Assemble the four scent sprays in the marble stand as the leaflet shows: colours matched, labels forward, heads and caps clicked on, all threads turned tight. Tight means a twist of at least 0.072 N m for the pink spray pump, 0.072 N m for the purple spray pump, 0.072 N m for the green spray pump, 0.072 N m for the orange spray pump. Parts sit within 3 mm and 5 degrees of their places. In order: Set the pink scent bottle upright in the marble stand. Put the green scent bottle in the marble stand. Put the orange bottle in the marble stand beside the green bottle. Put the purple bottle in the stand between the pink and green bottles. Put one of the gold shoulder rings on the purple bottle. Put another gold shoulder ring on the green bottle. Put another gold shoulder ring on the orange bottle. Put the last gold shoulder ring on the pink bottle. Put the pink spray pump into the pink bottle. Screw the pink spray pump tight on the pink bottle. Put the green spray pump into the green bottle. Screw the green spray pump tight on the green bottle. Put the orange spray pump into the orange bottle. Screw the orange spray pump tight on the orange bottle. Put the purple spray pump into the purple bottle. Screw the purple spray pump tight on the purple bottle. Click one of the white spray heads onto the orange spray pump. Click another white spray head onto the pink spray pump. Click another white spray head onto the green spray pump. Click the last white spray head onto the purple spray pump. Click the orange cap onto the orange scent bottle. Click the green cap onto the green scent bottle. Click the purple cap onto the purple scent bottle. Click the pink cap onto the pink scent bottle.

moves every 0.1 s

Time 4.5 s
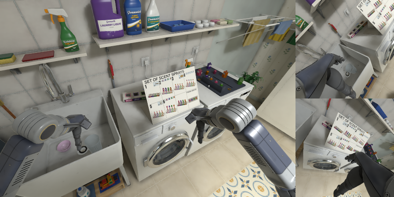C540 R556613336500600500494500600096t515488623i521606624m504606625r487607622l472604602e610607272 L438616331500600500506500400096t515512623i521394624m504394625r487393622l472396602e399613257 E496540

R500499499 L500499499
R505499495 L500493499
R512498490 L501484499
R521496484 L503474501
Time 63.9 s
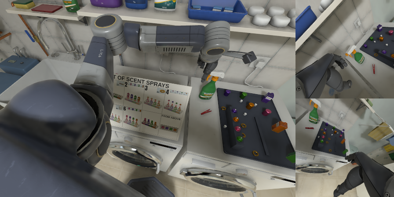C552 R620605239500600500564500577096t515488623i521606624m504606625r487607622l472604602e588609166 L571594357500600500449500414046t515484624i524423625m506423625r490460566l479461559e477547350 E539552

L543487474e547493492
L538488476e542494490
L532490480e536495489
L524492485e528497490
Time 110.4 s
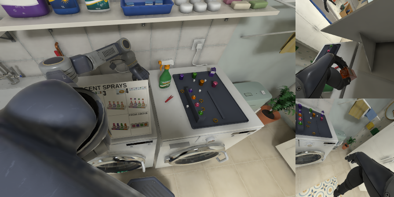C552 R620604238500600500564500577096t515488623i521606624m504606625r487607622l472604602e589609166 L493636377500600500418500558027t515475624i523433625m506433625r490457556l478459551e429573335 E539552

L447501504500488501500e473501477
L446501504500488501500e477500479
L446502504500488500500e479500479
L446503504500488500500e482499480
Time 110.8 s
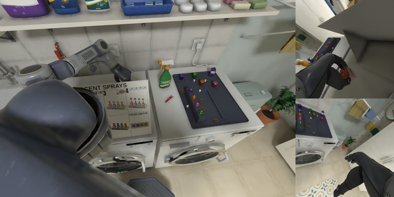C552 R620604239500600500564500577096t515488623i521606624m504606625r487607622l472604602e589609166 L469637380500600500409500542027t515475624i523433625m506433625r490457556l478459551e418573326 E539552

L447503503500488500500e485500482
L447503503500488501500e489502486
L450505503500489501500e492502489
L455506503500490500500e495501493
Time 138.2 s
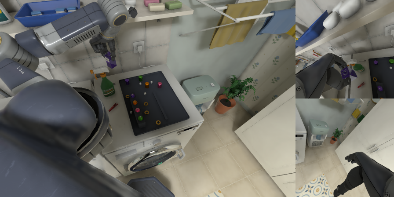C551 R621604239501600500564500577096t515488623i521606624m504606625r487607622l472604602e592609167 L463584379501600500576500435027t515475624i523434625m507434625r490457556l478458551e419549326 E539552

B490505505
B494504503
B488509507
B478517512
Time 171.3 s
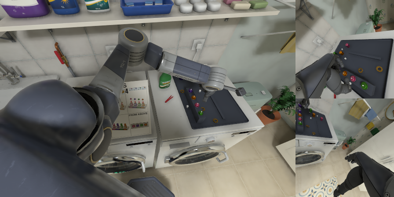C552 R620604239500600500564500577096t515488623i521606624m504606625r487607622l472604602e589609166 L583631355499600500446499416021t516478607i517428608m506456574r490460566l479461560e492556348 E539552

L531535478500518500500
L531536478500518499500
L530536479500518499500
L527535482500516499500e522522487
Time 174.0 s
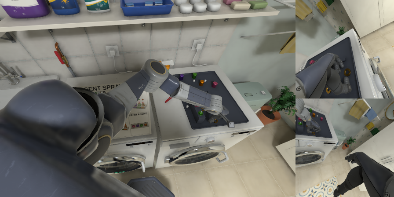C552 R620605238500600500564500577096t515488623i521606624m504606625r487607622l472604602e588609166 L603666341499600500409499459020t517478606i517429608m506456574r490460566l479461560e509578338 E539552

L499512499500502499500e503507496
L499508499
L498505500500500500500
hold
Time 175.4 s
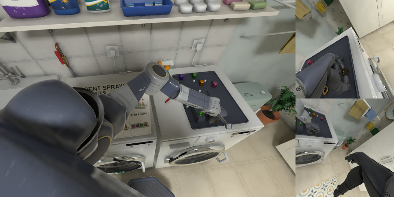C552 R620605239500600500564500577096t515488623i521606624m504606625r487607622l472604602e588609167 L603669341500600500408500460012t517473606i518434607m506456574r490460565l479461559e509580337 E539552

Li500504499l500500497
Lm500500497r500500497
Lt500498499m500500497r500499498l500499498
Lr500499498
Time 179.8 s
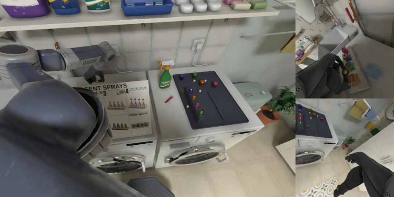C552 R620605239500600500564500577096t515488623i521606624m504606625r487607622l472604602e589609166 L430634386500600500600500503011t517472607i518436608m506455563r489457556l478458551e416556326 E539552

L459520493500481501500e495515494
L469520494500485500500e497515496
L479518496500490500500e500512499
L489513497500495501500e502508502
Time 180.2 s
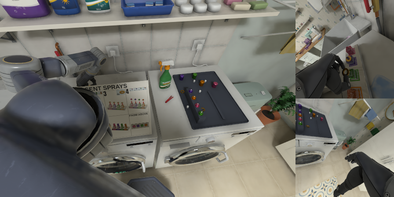C552 R620605239500600500564500577096t515488623i521606624m504606625r487607622l472604602e589609166 L417643384500600499597500523011t517472607i518436608m506455563r489457556l478458551e415563324 E539552

L495508498501498501500t502492497m500499499
L499503499501499500500
hold
hold
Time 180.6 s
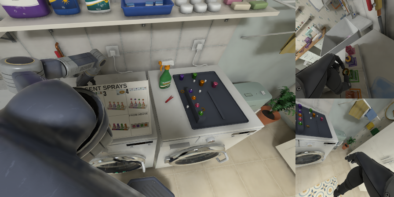C552 R620605239500600500564500577096t515488623i521606624m504606625r487607622l472604602e589609167 L417645384500600500597500524012t519472607i518436608m506454562r489457556l478458551e415564324 E539552

hold
hold
hold
L501499498
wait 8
L501500499t500491496
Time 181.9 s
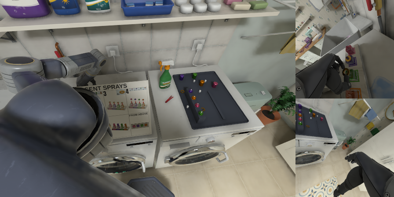C552 R620605239500600500564500577096t515488623i521606624m504606625r487607622l472604602e589609166 L417645384500600500597500524012t519472607i518436608m506454562r489457556l478458551e415564324 E539552

L502502498
L501504498
L500504498
L499503497
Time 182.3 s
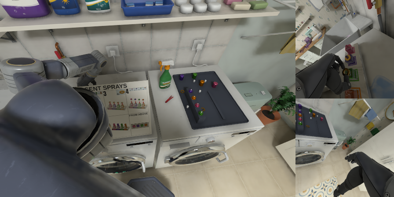C552 R620605239500600500564500577096t515488623i521606624m504606625r487607622l472604602e589609166 L417646384500600500597500524012t518472607i518436608m506454562r489457556l478458551e415565324 E539552

L499503496
L499504497
L499504498
L500504499
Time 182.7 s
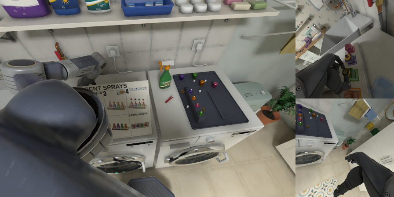C552 R620605239500600500564500577096t515488623i521606624m504606625r487607622l472604602e589609167 L417648383500600500597500524012t518472607i518436608m506454562r489457556l478458551e415566324 E539552

L500505499
L500505499
L500503499
hold
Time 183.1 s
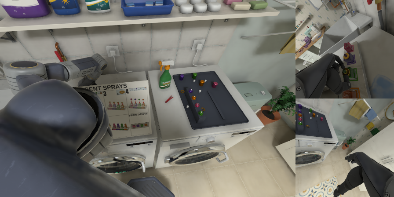C552 R620605239500600500564500577096t515488623i521606624m504606625r487607622l472604602e589609166 L417650383500600500597500524012t518472607i518436608m506454562r489457556l478458551e415567324 E539552

hold
Lt500495498i501506497
Lt500499499i500502499
Lt500501500i500499500
Lt500503500i500497500
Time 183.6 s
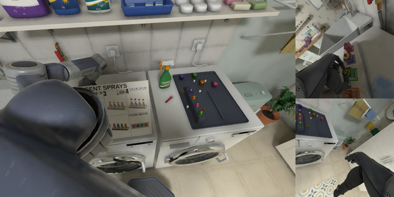C552 R620605239500600500564500577096t515488623i521606624m504606625r487607622l472604602e589609166 L417650383500600500597500524012t518472607i518435608m506454562r489457556l478458551e415567324 E539552

Lt500504500i500496500
Lt499506501i499494500m500500501r500500501l500500501
Lt499504500i499495500m500501505r500502503l501502503
Lm500501506r500501503l501503504
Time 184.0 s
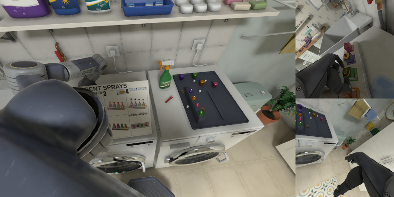C552 R620605239500600500564500577096t515488623i521606624m504606625r487607622l472604602e589609166 L417650383500600500597500524021t518478607i518429608m506455564r490458557l478458552e416567324 E539552

Lt499500499m500500506r500502506l501501504
Lm500500506r500500504l500500502
L500497499m500501505r500500504l500500502
L501491499m500501504r500500502l500500502
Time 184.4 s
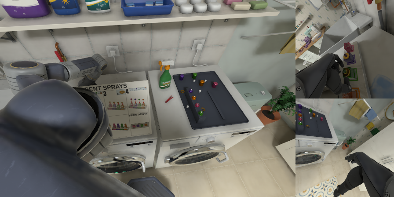C552 R620605239500600500564500577096t515488623i521606624m504606625r487607622l472604602e589609166 L417650383500600500597500524021t517478606i517428608m506456572r490459563l478460556e415567324 E539552

L503484500500502500500i499500499r500500502
L509477503500506500500l501500502e499485501
L518474506500511500500r500500501e501481503
L530473509500517500500r500501501e504481506
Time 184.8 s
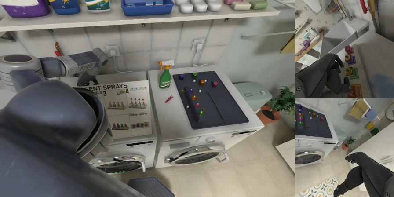C552 R620605239500600500564500577096t515488623i521606624m504606625r487607622l472604602e589609166 L421641385500600500599500515021t517478606i517428607m506456574r490459565l478460559e415561325 E539552

L538475513500522500500l500501501e507483508
L541479515500524500500e509487510
L541482514500524500500e510488510
L541485514500525500500e511488510
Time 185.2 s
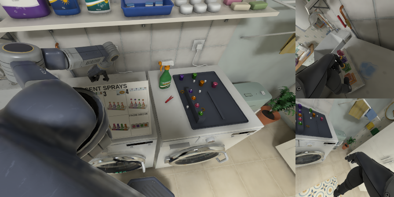C552 R620605239500600500564500577096t515488623i521606624m504606625r487607622l472604602e588609167 L439632391500600500598500480021t517478606i517428607m506456574r490460566l478461560e419555329 E539552

L541487514500525500500l501500500
L542487514500524499500
L541488513500524499500
L540490510500525500500e510492508
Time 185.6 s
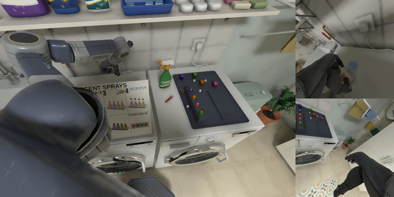C552 R620604239500600500564500577096t515488623i521606624m504606625r487607622l472604602e590608166 L457626397500600500584500446021t517478606i517428607m506456574r490460566l479461559e424551333 E539552

L539490506501525500500e508491506
L539490502500524500500e507493505
L539491498500524499500e506496504
L538491495500524499500e504495502
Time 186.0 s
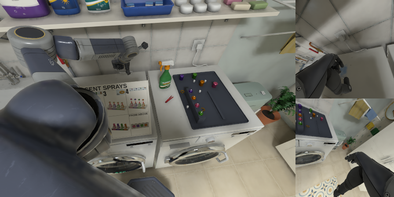C552 R620605239500600500564500577096t515488623i521606624m504606625r487607622l472604602e588609166 L475623399499600500558500418021t517478606i517428607m506456574r490460566l479461559e427549335 E539552

L537491491500525500500e502496501
L537492488500525500500e502495501
L536492485500524499500e503494501
L535493482500524499500e501497500
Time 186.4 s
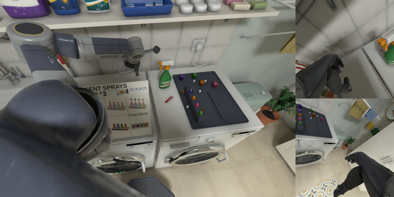C552 R620605239500600500564500577096t515488623i521606624m504606625r487607622l472604602e588609166 L491619394499600500524500403021t517478606i517428607m506456574r490460566l479461559e429546336 E539552

L535493479500524499500e501497500
L535493477500524500500e502496501
L534493475500525500500e504498502
L534493474500525499500e504497502
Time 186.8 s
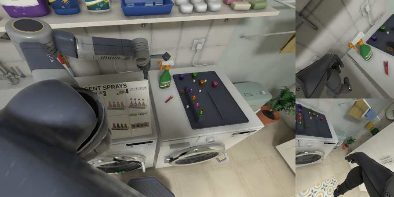C552 R620605239500600500564500577096t515488623i521606624m504606625r487607622l472604602e589609166 L506616384499600500486500401021t517478606i517428607m506456574r490460566l479461559e429545336 E539552

L534493472500524499500e505497503
L534494470500524500500e508498505
L533494468500524500500e508499505
L533494467500524499500e509499505
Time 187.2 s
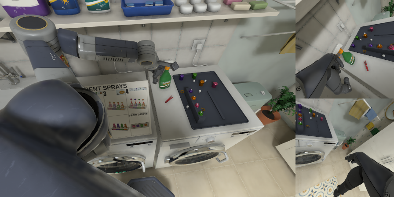C552 R620605239500600500564500577096t515488623i521606624m504606625r487607622l472604602e589609167 L522614372499600500451500413021t517478606i517428607m506456574r490460566l479461559e433543338 E539552

L533494466500525499500e510499506
L533495464499525500500e513511510
L532495463499524500500e513516511
L532495462500524499500
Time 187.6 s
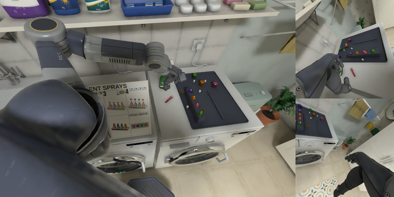C552 R620605239500600500564500577096t515488623i521606624m504606625r487607622l472604602e588609167 L536612356499600500423499437021t517478606i517428607m506456574r490460566l479461559e438547342 E539552

L531495462500524499500
L527495465500521500500
L522496470500517500500e520499508
L517497477499513500500e517498506
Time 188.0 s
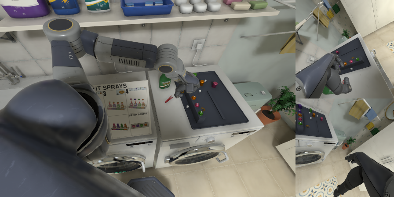C552 R620605239500600500564500577096t515488623i521606624m504606625r487607622l472604602e588609167 L548610341500600501407500464021t517478606i517428607m506456574r490460566l479461559e447548346 E539552

L511498485499509500500
L505498493
L500499498500501499500
hold
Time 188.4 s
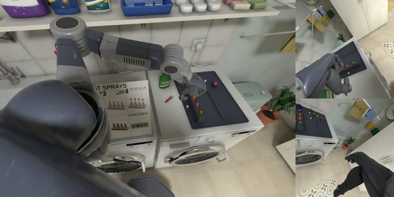C552 R620605239500600500564500577096t515488623i521606624m504606625r487607622l472604602e589609166 L551609337500600500404500472021t517478606i517428607m506456574r490460566l479461559e450547347 E539552

hold
hold
hold
L499500500
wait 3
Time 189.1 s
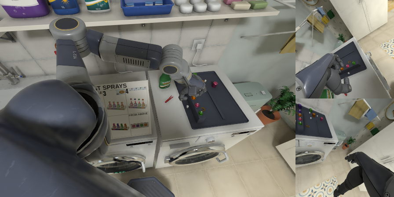C552 R620605239500600500564500577096t515488623i521606624m504606625r487607622l472604602e589609166 L551609337500600500404500472021t517478606i517428607m506456574r490460566l479461559e449548347 E539552

B504497493
B512490477
B520482460
L505501499 B525477450
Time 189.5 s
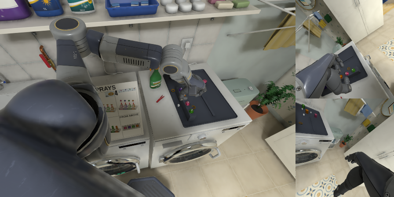C552 R621604239501600500564500577096t515488623i521606624m504606625r487607622l472604602e590609168 L552609337501600500404501472021t517478606i517428607m506456574r490460566l479461559e448548345 E539552

B525476450
B520481460
B511490477
B506496487
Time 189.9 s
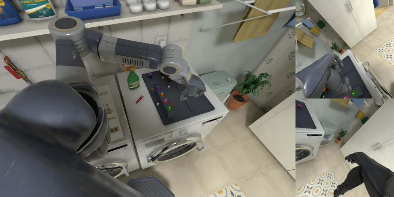C552 R619606238499600500564501577096t515488623i521606624m504606625r487607622l472604602e585609167 L550610337499600500404499472021t517478606i517428607m506456574r490460566l479461559e445548346 E539552

B511494480
B521488463
B528483451
B530482449
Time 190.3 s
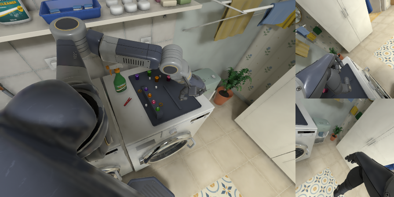C552 R621604239500600500564500577096t515488623i521606624m504606625r487607622l472604602e590609167 L552609337501600500404500472021t517478606i517428607m506456574r490460566l479461559e447548345 E539552

B525485457
B515491473
hold
hold
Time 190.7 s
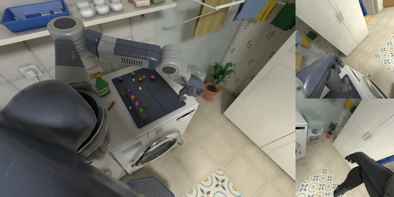C552 R619605238500600500564500577096t515488623i521606624m504606625r487607622l472604602e586609166 L550609337500600500404500472021t517478606i517428607m506456574r490460566l479461559e447547346 E539552

hold
hold
hold
hold
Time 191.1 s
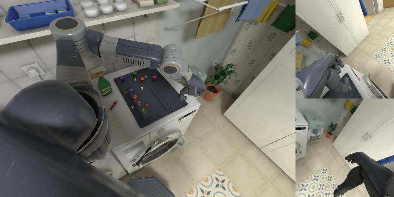C552 R620605239500600500564500577096t515488623i521606624m504606625r487607622l472604602e589609166 L551610337500600500404500472021t517478606i517428607m506456574r490460566l479461559e449548346 E539552

hold
hold
hold
hold
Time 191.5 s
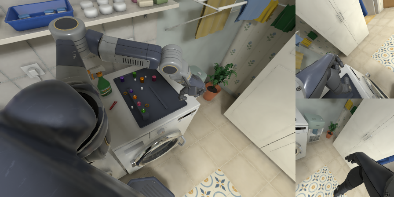C552 R620605239500600500564500577096t515488623i521606624m504606625r487607622l472604602e589609167 L551609337500600500404500472021t517478606i517428607m506456574r490460566l479461559e450548347 E539552

L499503502500503500500
L498505505500507500500
L496507508500510500500
L494509509500513500500
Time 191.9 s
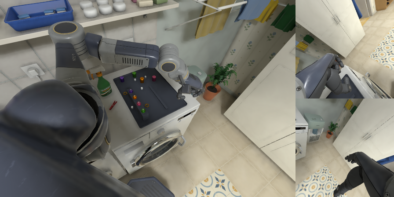C552 R620605239500600500564500577096t515488623i521606624m504606625r487607622l472604602e588609167 L550612340500600500401500484021t517478606i517428607m506456574r490460566l479461559e447551346 E539552

L491511510500515500500
L490512512500517500500
L490513513500518500500e493521498
L490514513500518500500e495520498
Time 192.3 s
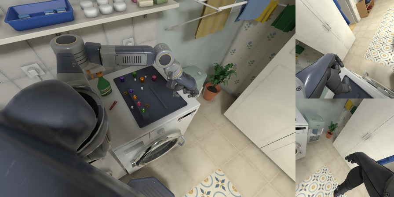C552 R620605239500600500564500577096t515488623i521606624m504606625r487607622l472604602e589609166 L546618345500600500400500509021t517478606i517428607m506456574r490460566l479461559e444559345 E539552

L489514513500519500500
L488514512500519500500
L486515512501518500500
L486515512501518500500
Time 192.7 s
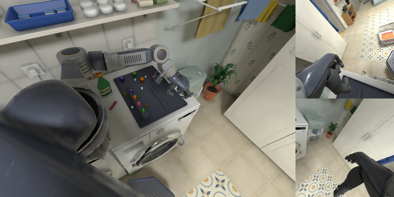C552 R620605239500600500564500577096t515488623i521606624m504606625r487607622l472604602e589609166 L541624351500600500407500536021t517478606i517428607m506456574r490460566l479461559e443569344 E539552

L484515512500518500500e505512500
L483515511500519500500
L481516511500519500500
L480516511500518500500
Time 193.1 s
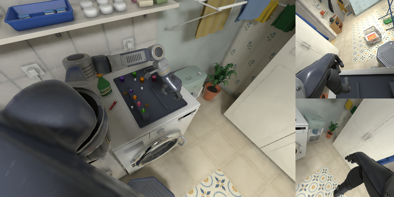C552 R620605239500600500564500577096t515488623i521606624m504606625r487607622l472604602e589609166 L533631357500600499421500561021t517478606i517428607m506456574r490460566l479461559e445574344 E539552

L478517511501518500500
L476518511501518500500e506505501
L473519510500518500500e505503501
L471520510500518500500e505503501
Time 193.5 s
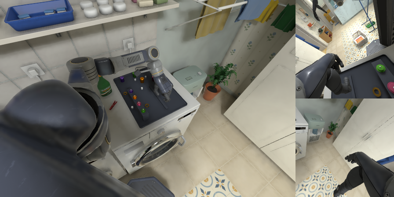C552 R620605239500600500564500577096t515488623i521606624m504606625r487607622l472604602e589609166 L523640362501600500440501580021t517478606i517428607m506456574r490460566l479461559e447577344 E539552

L469521510500518500500
L469522510500518501500
L471524510501517501500
L474525509501516500500
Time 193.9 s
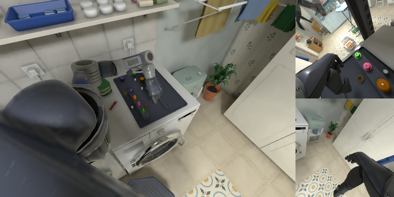C552 R620605239500600500564500577096t515488623i521606624m504606625r487607622l472604602e589609166 L510650367500600500463500593021t517478606i517428607m506456574r490460566l479461559e449580344 E539552

L479524507500513500500
L485522504500509501500e510506501
L492516502e507502501
L497510500501502500500
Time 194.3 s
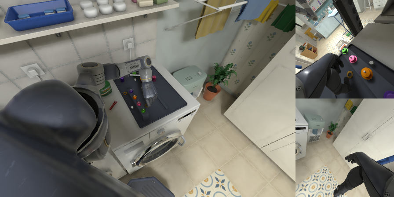C552 R620605238500600500564500577096t515488623i521606624m504606625r487607622l472604602e589609166 L504659369500600500474500596021t517478606i517428607m506456574r490460566l479461559e452583344 E539552

L499504499
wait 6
L500499499
hold
hold
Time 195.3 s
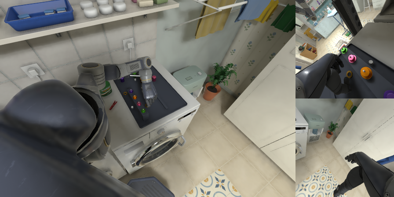C552 R620605239500600500564500577096t515488623i521606624m504606625r487607622l472604602e589609166 L505659368500600500474500597021t517478606i517428607m506456574r490460566l479461559e453583344 E539552

L501503499
L502508499
L502513499
L501515499
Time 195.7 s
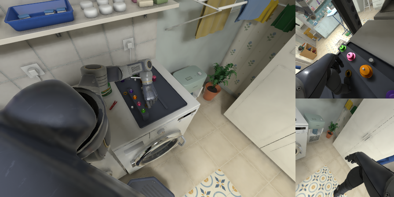C552 R620605239500600500564500577096t515488623i521606624m504606625r487607622l472604602e589609166 L505664368500600500474500597021t517478606i517428607m506456574r490460566l479461559e455585344 E539552

L500515498
L500512498
L500508499
L500504500
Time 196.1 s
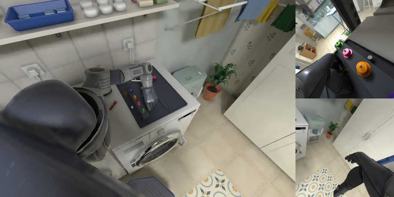C552 R620605239500600500564500577096t515488623i521606624m504606625r487607622l472604602e589609166 L506669368500600500474500597021t517478606i517428607m506456574r490460566l479461559e457588343 E539552

L499501500
hold
Li500500501
hold
Lt500496500i500504501
L499501499t500495500
Li501505500
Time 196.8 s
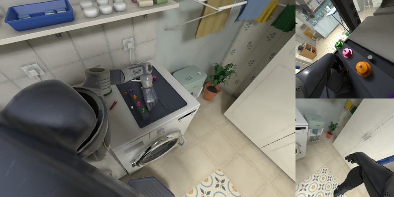C552 R620605239500600500564500577096t515488623i521606624m504606625r487607622l472604602e589609167 L506669368500600500474500597017t517475606i517430608m506456574r490460566l479461559e457588343 E539552

Li501505500
Li501505500
Lt500499500i500505500
Lt500503500i500505500
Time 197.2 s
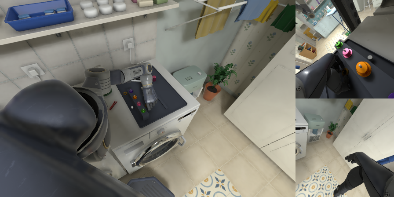C552 R620605239500600500564500577096t515488623i521606624m504606625r487607622l472604602e589609167 L506669368500600500474500597013t517473606i518434607m506456574r490460566l479461559e457588343 E539552

Lt500501500i500501500
Lt501497499i501502499m500500499r500500499l500500499
Lm500500497r500500497l500500498
L499501500i500503499l500500497
